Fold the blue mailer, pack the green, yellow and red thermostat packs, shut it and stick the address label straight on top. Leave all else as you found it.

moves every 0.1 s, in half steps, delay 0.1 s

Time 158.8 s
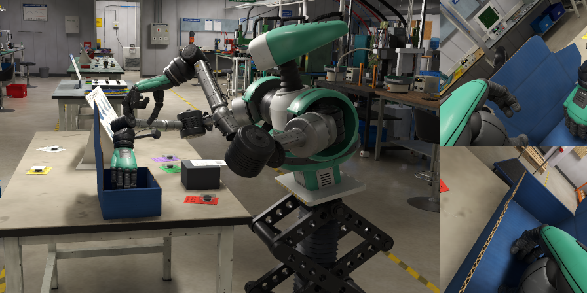C512 R436620639497600499525499403049t515516624i520581625m504580625r487581621l472583609e476581729 L447556615477597500597523502033t515478624i524429625m506430625r490460566l479461559e518566553

L434426500500466493500t500499500i500499500m500499500r500499500l500500501
L410454490501474494500t500501500
L392478478502482496500i500498500m500498500r500500501
L384494471500488497500
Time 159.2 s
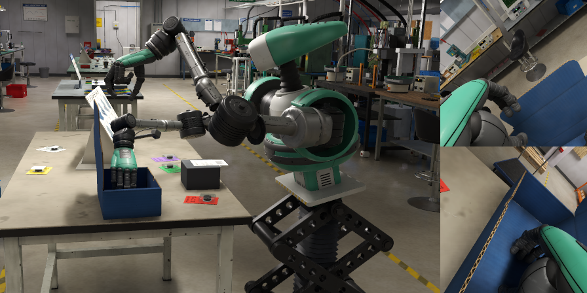C512 R436620639496600499525499403049t515517624i520581625m504580625r487581621l472583609e476582729 L433542615482598496596518523032t515476624i524429625m506429625r490459566l478461560e508551566

L410520476l501500500
L449558487
L481576494e507540475
L492562496
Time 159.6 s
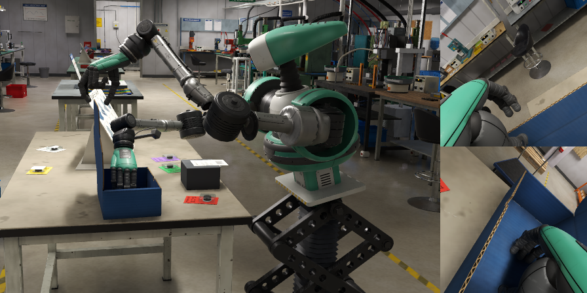C512 R436620639497600499525499403049t515517624i520581625m504580625r487581621l472583609e476581729 L419548611484599495595517527033t515477624i524429625m506429625r490460566l479461560e504550573

L494538499500500500500
L493520500
hold
hold
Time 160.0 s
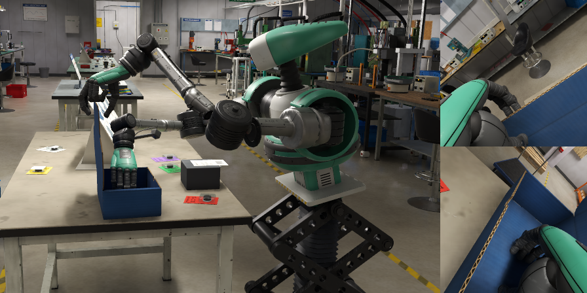C512 R436620639497600499525499403049t515516624i520581625m504580625r487581621l472583609e476581729 L419554611483598495595518527033t515477624i524429625m506429625r490460566l479461560e506554570

hold
Lt500495500i500504500m500505500
hold
Li500504500m500505500
Lt500496500i500504500m500505500
Lt500496500i500504500m500505500
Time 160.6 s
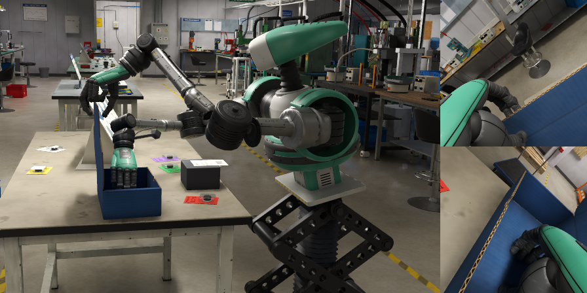C512 R436620639497600499525499403049t515516624i520581625m504580625r487581621l472583609e476581729 L419554611483598495595518527024t515473624i524433625m506434625r490460566l479461560e506554570

Lt500496500i500504500m500505500
Lt500496500i500504500m500505500
Lt500496500i500504500m500505500
Lt500496500i500505500m500505500
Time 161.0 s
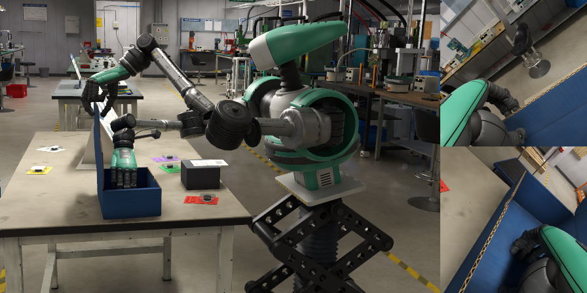C512 R436620639497600499525499403049t515516624i520581625m504580625r487581621l472583609e476581729 L419554611483598495595518527014t515468624i524438625m506440625r490460566l479461560e506554570

Lt500496500i500505500m500505500
Lt500496500i500505500m500505500
Lt499496500i500505500m500505500
Lt499496500i500505500
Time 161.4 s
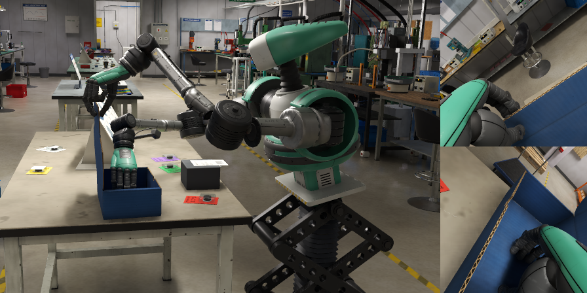C512 R436620639497600499525499403049t515516624i520581625m504580625r487581621l472583609e476581729 L419554611483598495595518527004t516464624i524444625m506446625r490460566l479461560e506554570

Lt500499499i500501499m500501499
Lt501489496i499504498m499506497r500500498l500500498
Lt503479491i497508496m499510494r500500497
Lt503473487i497511495m499513492l500500497
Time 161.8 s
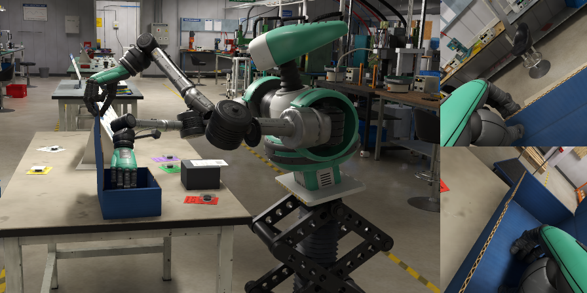C512 R436620639497600499525499403049t515516624i520581625m504580625r487581621l472583609e476581729 L419554611483598495595518527000t515462624i524447625m506447626r490460566l479461560e505554570

Lt503474488m499513492r500500497
Li498511495m498514492r500500497l501500498
Lr500500497l501499498
Lr500500497l501499498
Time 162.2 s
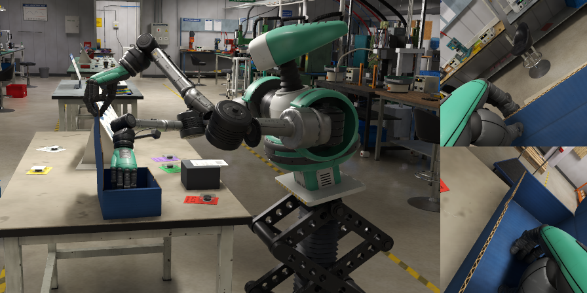C512 R436620639497600499525499403049t515516624i520581625m504580625r487581621l472583609e476581729 L419554611483598495595518527000t516460623i523448624m508448625r490460562l479460556e506554570

Ll500500498
Lr500499497l500500498
L498504501499500506500
L507504503496500515500r500499498l500499498
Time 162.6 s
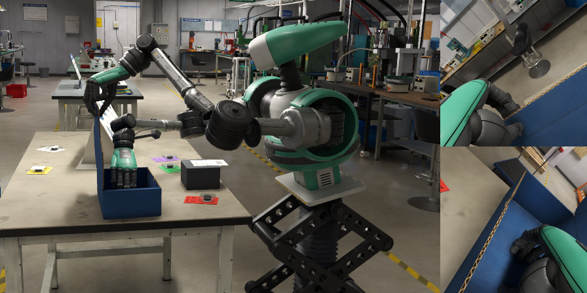C512 R436620639497600499525499403049t515516624i520581625m504580625r487581621l472583609e476581729 L419554611483598495595518527000t515460623i524448624m506448625r490459558l479460553e506554570

L513506505493500522500
L517508507491500529500
L519508506490500534500r499499499l500499499
L516510506490500534500
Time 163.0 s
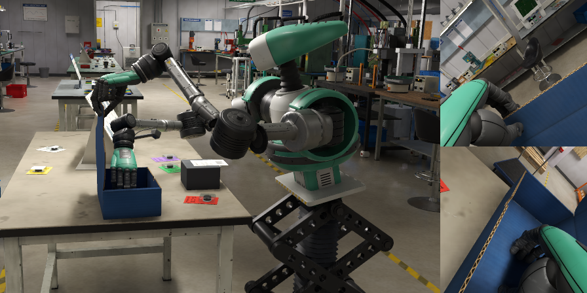C512 R436620639497600499525499403049t515516624i520581625m504580625r487581621l472583609e476581729 L423554612465593490590537525000t515460623i524448624m506448625r490459557l478459552e509558565

L513512505490500534500
L511514505491500533500
L511520505491500533500
L513526505490500531500e523524477
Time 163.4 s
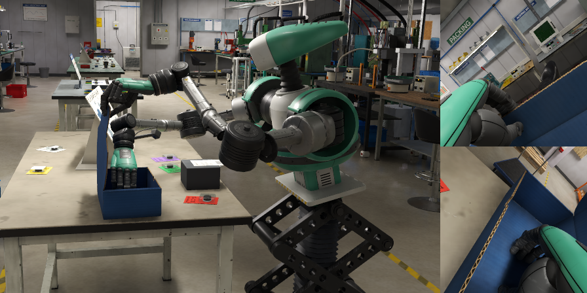C512 R436620639496600499525499403049t515516624i520581625m504580625r487581621l472583609e476581729 L427555613442580484577560522000t515459623i524447625m506447626r490458556l478458551e513564558

L517534507489500530500e524524478
L516544506491500529500t503477490m498516491r500499499e522530482
L513552505491500529500
L508562504490500527500t503477489m498515491
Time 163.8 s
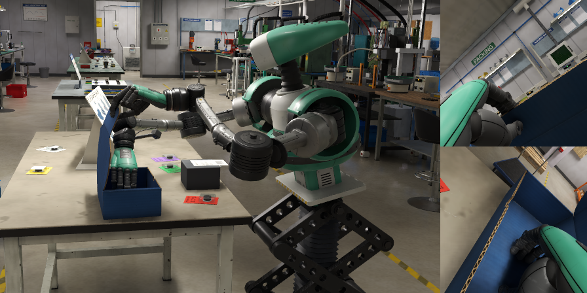C512 R436620639496600498524499403049t514517624i520581625m504580625r487581621l472583609e476581729 L432557614425562479560578517000t516457623i524445625m508446626r490457556l478458551e518569554

L500564503490500524500
L491560501492498520500
L489544498496498515500
L489528498497500507500t503476488i497512495m499515493
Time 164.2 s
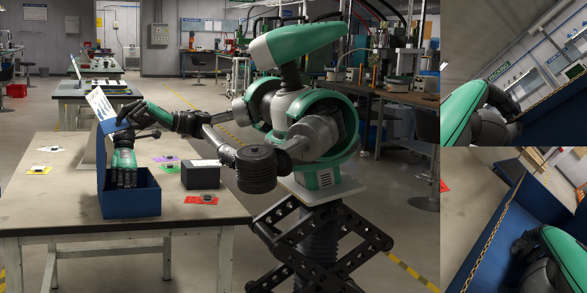C512 R436620639496600498524499403049t514516624i520581625m504580625r487581621l472583609e476582729 L435564615414545476543589513000t515459623i524446625m507446625r490457556l478458551e522576552

hold
hold
hold
L488522501502500489500t501487495i498506498m497508497
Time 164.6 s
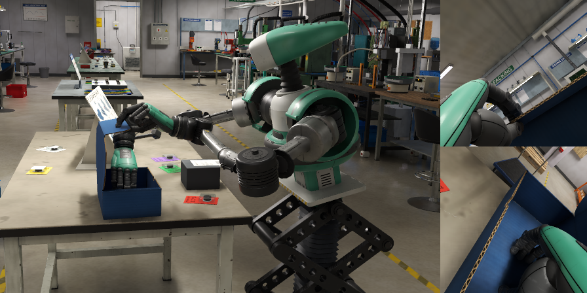C512 R436620639496600498525499403049t514516624i520581625m504580625r487581621l472583609e476582729 L435565615412542476540591512000t516459623i524446625m510446626r490457556l478458551e523578552

L490528500502500486500t501500500i500501500m501500500
L490532500t500501500i500499500m501499500e500500503
L490534500t500501500i500499500m501499500e501502502
L490534500t500501499i500499499m500500499e501504502
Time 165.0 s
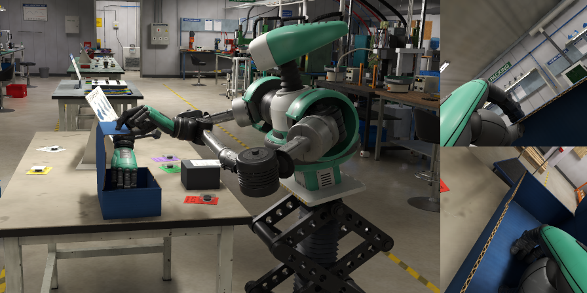C512 R436620639496600499525499403049t515516624i520581625m504580625r487581621l472583609e476581729 L435567615414545476543589513005t516462624i525443626m511441627r490457556l478458551e523578552

L490536500t500501499i500499499m499500498
L488536501t499507500i500494499m499494498r500501504l501502502
L486536500t499515500i499487499m498490498l500501503
L484538499t499522500i500481499m496485498r500502507l501502505
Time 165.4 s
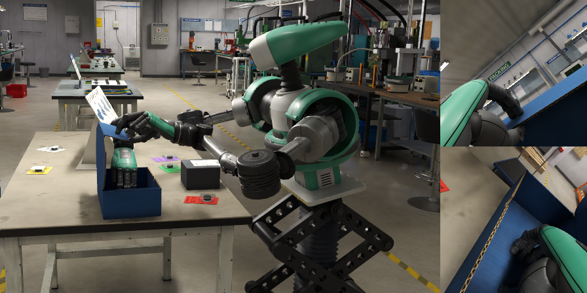C512 R436620639496600499525499403049t515516624i520581625m504580625r487581621l472583609e476581729 L436572615414545476544589513017t516468624i525436625m510434626r490458558l478459552e524579552

L486536498t500515500i499481498m496486497l500501504
L485534496t500506500i497486498m496491498r500500504
L482530495i497493499m495498499r500500502l500500502
L481530494i498499500m496504500r500500502
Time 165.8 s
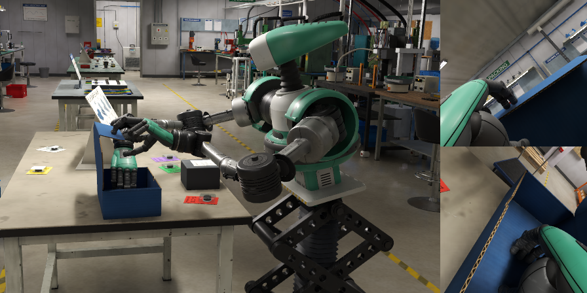C512 R436620639496600499525499403049t515517624i520581625m504580625r487581621l472583609e476581729 L435577616414546477544589512056t515484624i523413623m506413623r490459564l478460557e524581552

L480532492i499503501m498508500l501500502
L479532491i499505501m499510500r500500502
L483526493i500506502m500512501
L498512497501500492500i502506501m501513500e500492497
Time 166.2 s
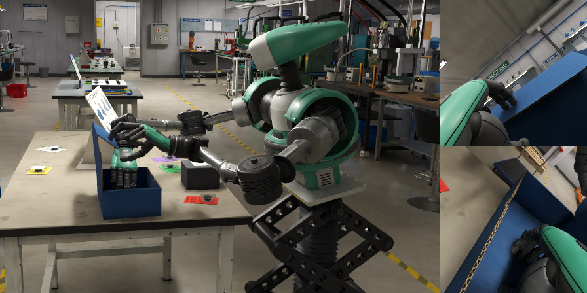C512 R436620639496600499525499403049t515517624i520581625m504580625r487581621l472583609e476581729 L433581615414545476544589512054t515484624i521416624m503414624r490459566l479461559e524583553

L517496503504500485500i503506501m502512500e503486490
L535476505506504481500m502510500e509480484
L545464505506508477500m500507500e514474478
L546454499504514475500i500501500m501504500e523464467
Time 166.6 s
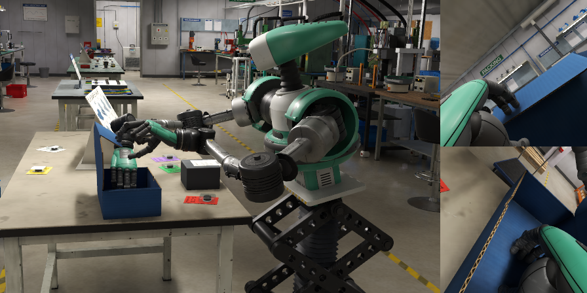C512 R436620639496600499525499403049t515517624i520581625m504580625r487581621l472583609e476581729 L439577616418554480552584514044t515484624i524422625m505426625r490459566l479461559e525581551

L543452495505522472500m501501500
L532466487505526472500
L522484479502526472500m501498501
L515496472502528472500m500496500
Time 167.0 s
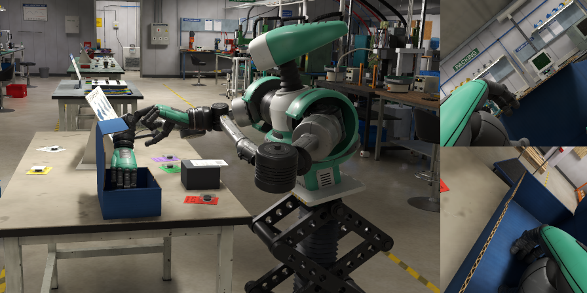C512 R436620639496600499525499403049t515516624i520581625m504580625r487581621l472583609e476581729 L449569615428569493569573506043t515484624i524423625m506428625r490459566l479461559e532573543

L510502469500528473500m500496500
L508506463499528474500m500497500
L508510460500528476500
L506514459499526478500
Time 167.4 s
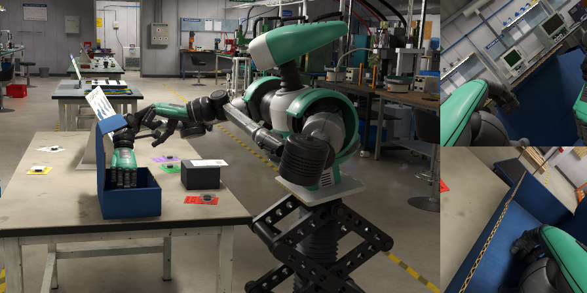C512 R436620639497600499525499403049t515516624i520581625m504580625r487581621l472583609e476581729 L453570609442581506581558490045t515484624i524423625m506423625r490459566l479461559e546566535

L502512464500522483500
L498510480499514488500
hold
hold
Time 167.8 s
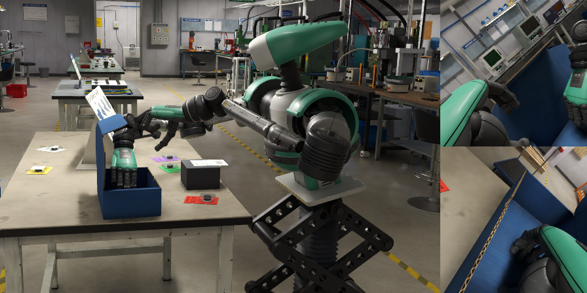C512 R436620639496600499525499403049t515516624i520581625m504580625r487581621l472583609e476581729 L455571603451586512584550478045t515484624i524423625m506423625r490459566l479461559e556562532

hold
L496506483510502493500t500503500i500497500m500497500
L499510467519506489500t500506500i500494500m500494500
L497512453527506486500
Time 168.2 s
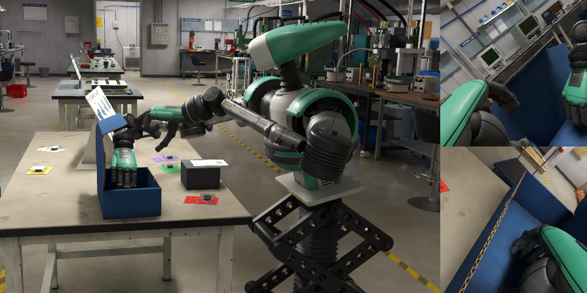C512 R436620639497600499525499403049t515517624i520581625m504580625r487581621l472583609e476581729 L455572602454587517585549480048t515485624i524421625m506422625r490459566l479461559e557562532

L496512449532506483500
L492512447532504480500
L488514448532500480500
L484516450531496478500
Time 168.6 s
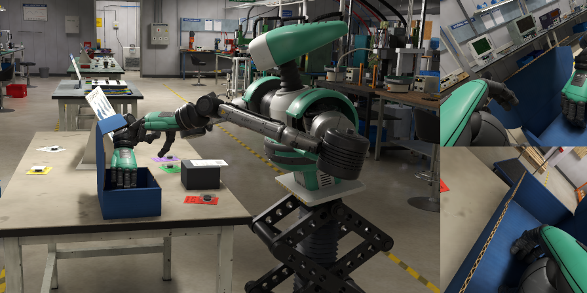C512 R436620639496600499525499403049t515516624i520581625m504580625r487581621l472583609e476581729 L456574592465586537590542487057t515489624i524417625m506417625r490459566l479461559e566561531

L481520452530492477500
L473522455526488474500
L466522458522484472500
L456522462518480473500e463502504
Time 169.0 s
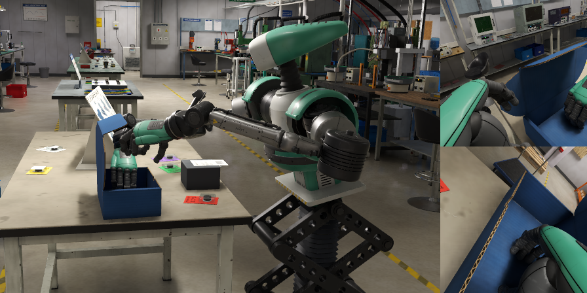C512 R436620639496600499525499403049t515516624i520581625m504580625r487581621l472583609e476581729 L453577583476582552596528500057t515489624i524417625m506417625r490459566l479461559e566562531

L450522464516476474500e459500504
L435520463517478476500
L419520461518482477500
L401514464519490485500
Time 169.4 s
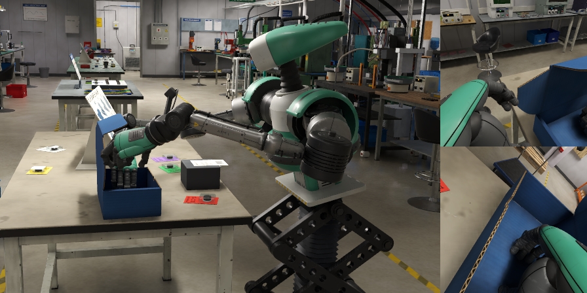C512 R436620639496600499525499403049t515516624i520581625m504580625r487581621l472583609e476582729 L442580575483578560598508517057t515489624i524417625m506417625r490459566l479461559e557563532

L392510468519496492500
L391506474519498499500
L399506481521500502500
L427508504527504508500
